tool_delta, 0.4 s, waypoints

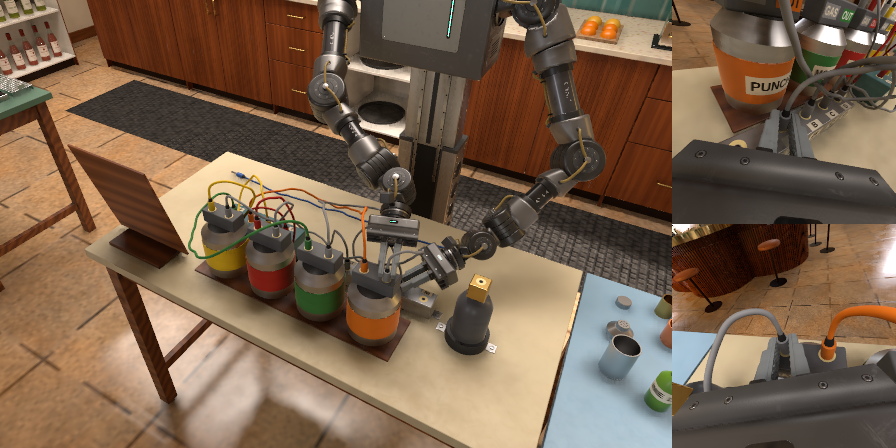R 111 729 734, -17 41 -89, -98 0 19, 15. L 169 870 836, -89 35 -30, -32 0 95, 15. Base. Camera 935, 0 63 77, 100 0 0

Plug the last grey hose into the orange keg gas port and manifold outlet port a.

R501500500500499501515 L500500499500500500516 B500500500
